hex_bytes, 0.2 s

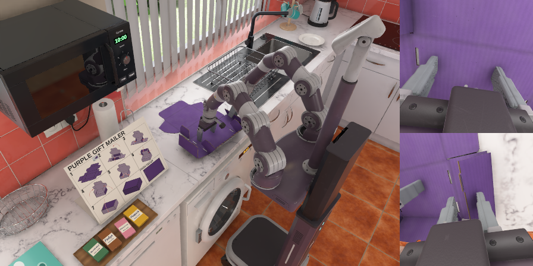R 217 1158 1384, -31 95 -10, 67 29 68, 35. L 62 1211 1267, -7 99 7, 72 0 70, 94. Base. Camera 2137, 2 69 73, 100 -2 0

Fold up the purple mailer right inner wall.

80793F7DA6BE7DD7D8C35800800800800800800013800800800
